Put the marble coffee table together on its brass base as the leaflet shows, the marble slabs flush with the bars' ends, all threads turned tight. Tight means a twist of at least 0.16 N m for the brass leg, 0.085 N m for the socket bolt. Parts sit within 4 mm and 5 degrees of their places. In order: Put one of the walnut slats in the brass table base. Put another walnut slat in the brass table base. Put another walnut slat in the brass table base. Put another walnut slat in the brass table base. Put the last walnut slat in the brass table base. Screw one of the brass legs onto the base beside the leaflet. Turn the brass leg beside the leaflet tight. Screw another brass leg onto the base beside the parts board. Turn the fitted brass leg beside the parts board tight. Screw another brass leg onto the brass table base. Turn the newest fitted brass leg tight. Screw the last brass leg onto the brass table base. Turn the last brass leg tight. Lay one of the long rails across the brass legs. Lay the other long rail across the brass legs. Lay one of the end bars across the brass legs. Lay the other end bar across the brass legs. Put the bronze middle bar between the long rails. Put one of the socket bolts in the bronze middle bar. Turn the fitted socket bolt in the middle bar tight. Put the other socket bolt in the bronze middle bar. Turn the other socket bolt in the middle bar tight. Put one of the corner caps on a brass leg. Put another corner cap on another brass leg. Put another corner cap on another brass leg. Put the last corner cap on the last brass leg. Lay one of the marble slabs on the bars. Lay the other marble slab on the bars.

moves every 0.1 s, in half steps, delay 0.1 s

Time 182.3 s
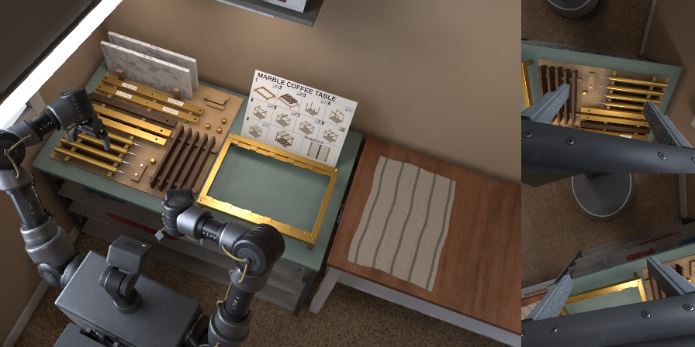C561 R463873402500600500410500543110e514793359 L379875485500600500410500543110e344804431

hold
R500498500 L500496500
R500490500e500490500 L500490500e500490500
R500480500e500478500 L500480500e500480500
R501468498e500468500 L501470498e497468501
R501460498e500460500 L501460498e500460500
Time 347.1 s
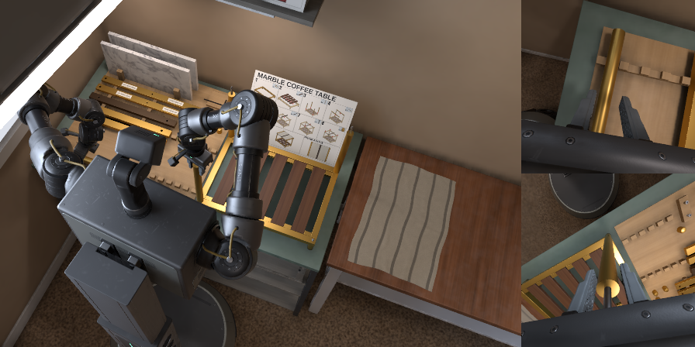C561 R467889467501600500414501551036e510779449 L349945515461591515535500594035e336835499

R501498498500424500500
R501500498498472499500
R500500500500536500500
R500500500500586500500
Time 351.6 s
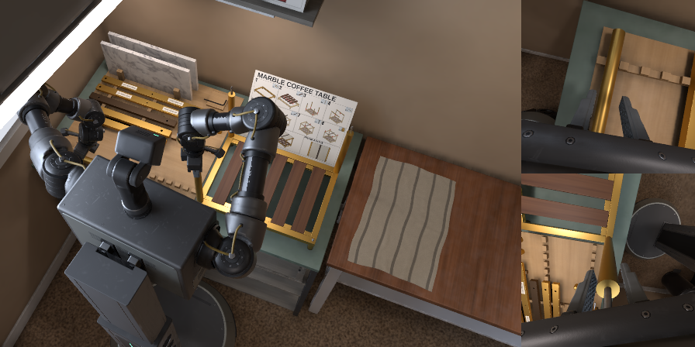C561 R466890467501600501514500401036e518791452 L349945515461591515535500594035e336835499

R501500498500388500500
R501500498500386500500
R501498498500386500500e487476494
R500500500500386500500
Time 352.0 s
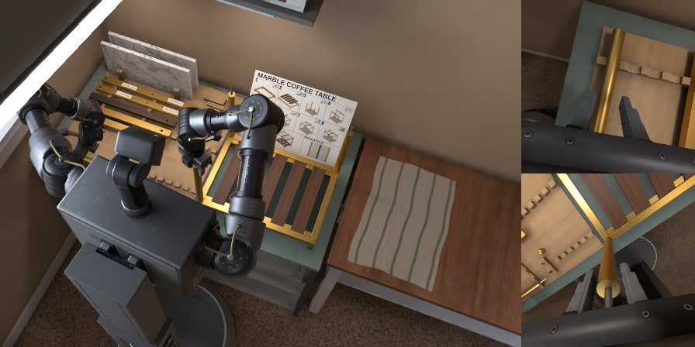C561 R466890467500600501586500449036e515785451 L349945515461591515535500594035e336835499

R500500500500386500500
R500500500500388500500
R500498500500388500500e481476492
R500498500500386500500e489486496
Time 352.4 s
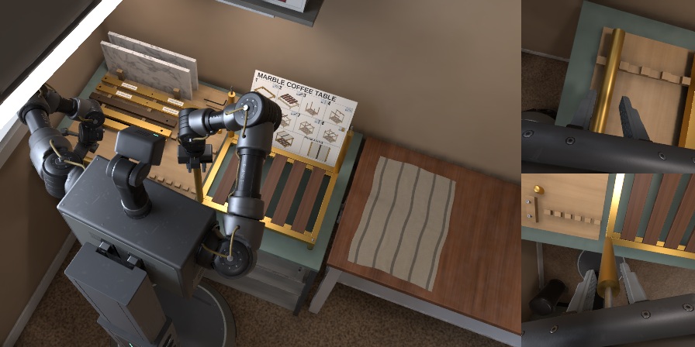C561 R466890467500600501597500525036e512781450 L349945515461591515535500594035e336835499

R500500500500386500500e498498499
R500500500500388500500
R503500499500388500500e502504501
R501498498500386500500
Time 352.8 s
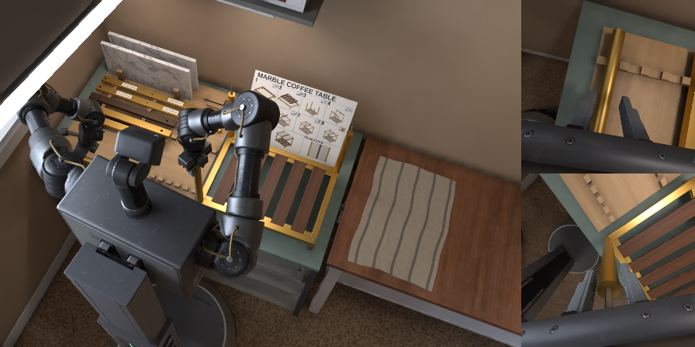C561 R466890467500600500550500587036e512780450 L349945515461591515535500594035e336835499

R500500500500392500476
R500500500501426498500
R500500500500472500500
R500500500500534500500
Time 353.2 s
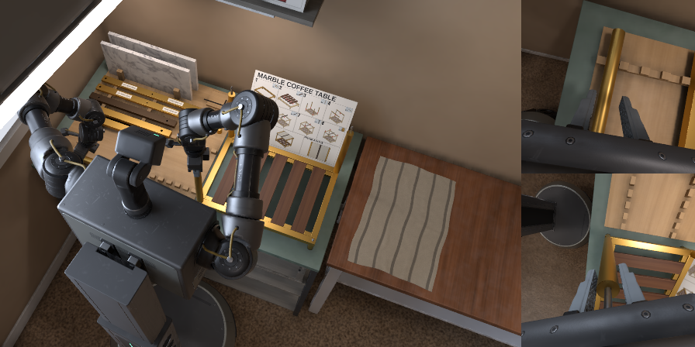C561 R466889467500600501490500599025e510779449 L349945515461591515535500594035e336835500

R500500500500584500500
R500500500500610500500
R500500500502614501500
R500500500502616501500
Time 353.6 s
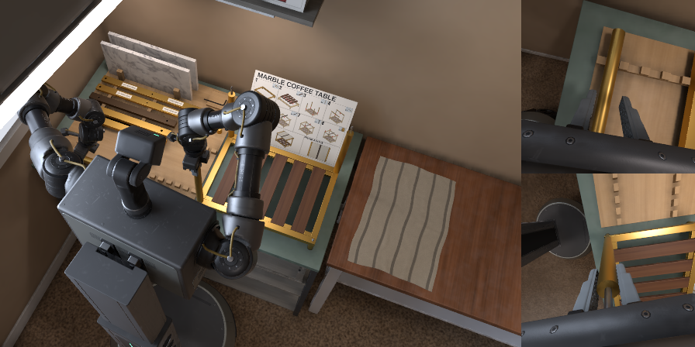C561 R466889467500600500536500593025e512782450 L349945515461591515535500594035e336835499

R500500500502616501500
R500500500502614501500e513518504
R500500500502614501500
R500500500502616501500
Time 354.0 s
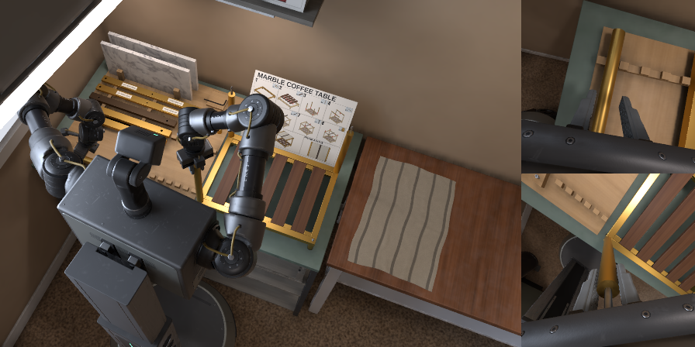C561 R467890467500600500592500539025e516786451 L349945515461591515535500594035e336835499

R500500500502614501500 L501502498
R500500500502616501500e511518504 L501518498
R500500500502616501500 L501536498
R500500500502618501500 L501554498499502502500
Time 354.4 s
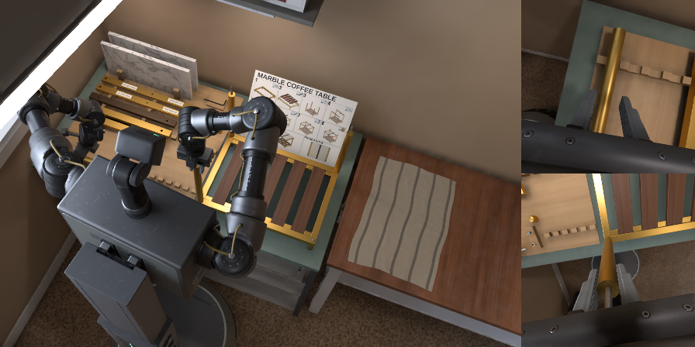C561 R467890467500600500592500461026e518791452 L349946515461591515535499594035e336836500

R500500500502618501500 L501562498
R500502500502616501500e505520504 L503552499
R498502499501618503500 L501536498500500500465
R498502499501620503500e502506501 L500520500
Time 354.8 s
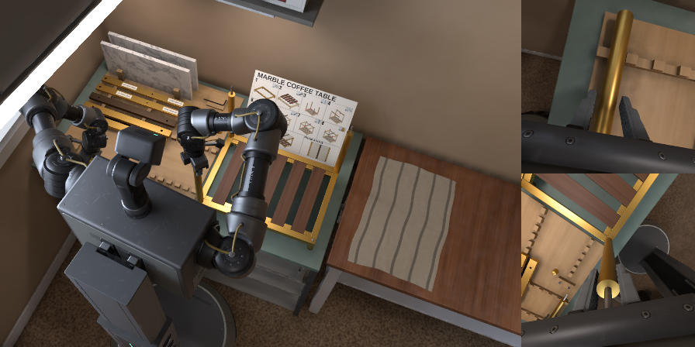C561 R467889467502600501527500404025e520796453 L349958514460591515535500593035e341844500

R498502499501618503500e503494499
R500502500504618501500
R498502499502618501500e504510501
R500502500502620501500e498498499
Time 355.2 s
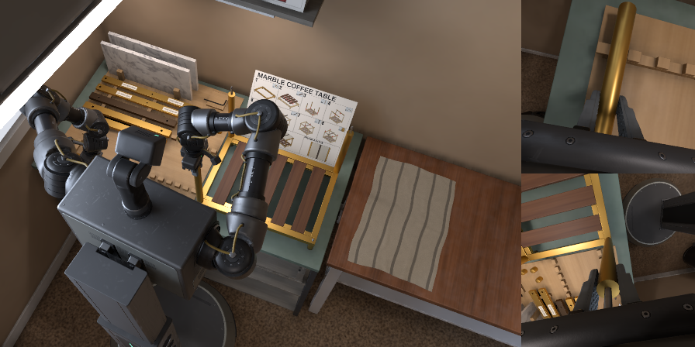C561 R467890467501600500458501409026e520795453 L349959515460590515535500594025e342845500

R500502500502610501500
R500500500503572499500
hold
R499500502
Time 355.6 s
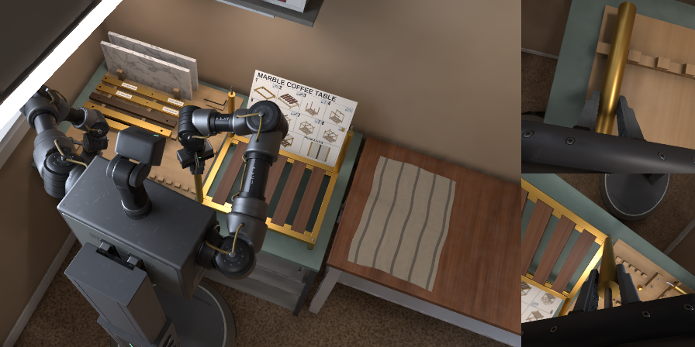C561 R467890467500600500408500460026e520797453 L349959515460590515535500594025e342845500

hold
hold
R499500502501502498520 L501478498
R499496502501500498500 L503452499
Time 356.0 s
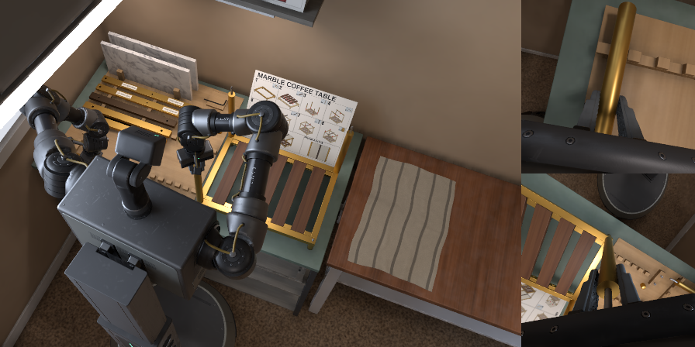C561 R467890467500600500408500461025e520797453 L349959514460590515535500594025e342845500

R500474500503492499500 L513422500499500496500
R500446500503478499500e500450487 L530410499498500493500
R501416498500450500500e501424477 L562422496494500486500
R503398499500422500500 L592444493491500481500
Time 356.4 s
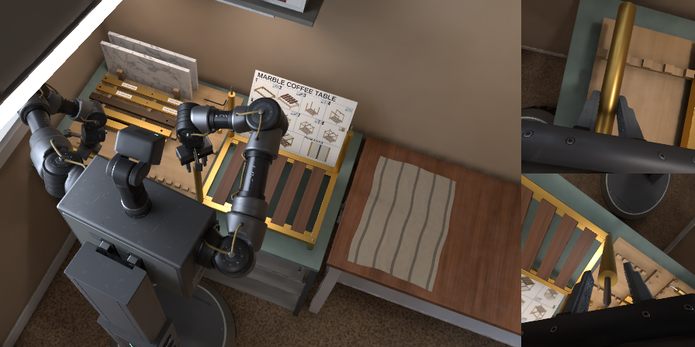C561 R466880467501600501416501446045e520788451 L355943514466593513536500593025e336835500

R505398504502410501500 L609460492491500476500
R506412514506410500500 L615464494491500474500
R510448535513418504500 L612466495489500474500e526484517
R514482550522424509500 L613468493489500474500e534484519
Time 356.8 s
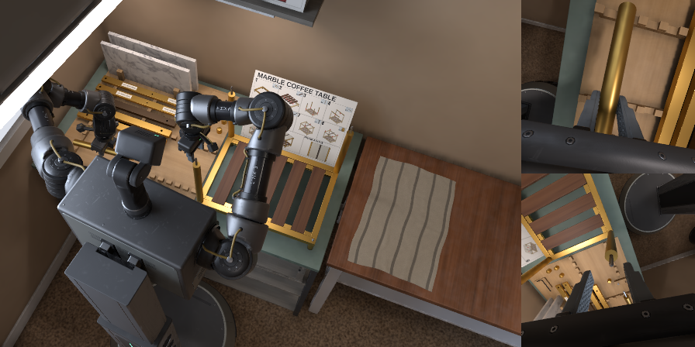C561 R467863469499600504457504410045e522776446 L374936513480598508535500593025e339832502

R517504560528430511500 L613468493489500474500e530484518
R517512560530432511500 L615466494489500474500
R514518557529432513500e564530490 L615464494489500474500
R510522549529432513500e566538491 L611464493489500474500
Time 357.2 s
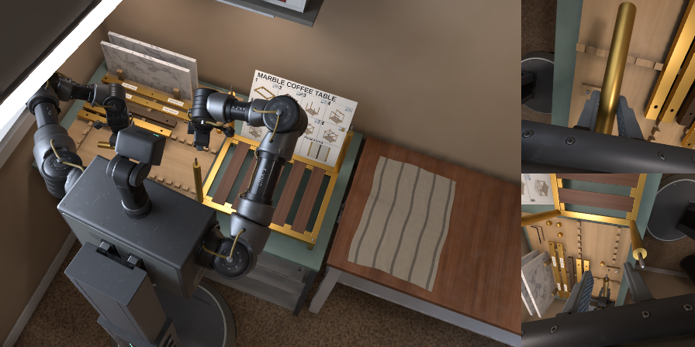C561 R470865482484597521510522403045e534777442 L400929511500600499535500594025e348829507

R509528547531434514500e566548491 L611464493489500474500
R507532544531434514500 L609464492491500474500
R506534542531434514500 L613464493491500474500
R505536537531432514500 L613464493489500474500
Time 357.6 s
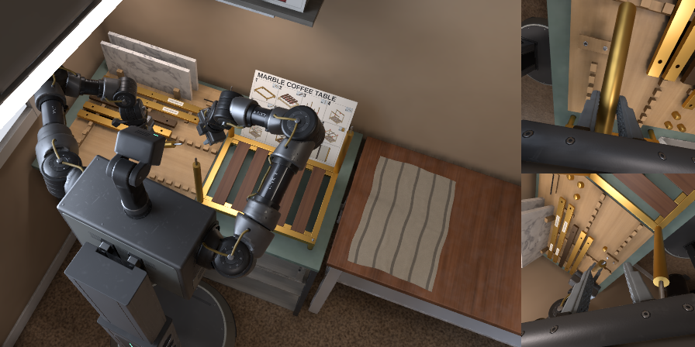C561 R472870491464589528549544424045e547788441 L423922510518598493535500593025e355829509

R504536535533434514500 L611464493489500474500
R505536531532436512500 L607464493491500474500e539504510
R503532524528444511500 L590468494493500477500e533502508
R500524519522456509500 L570474497493500481500e525502506
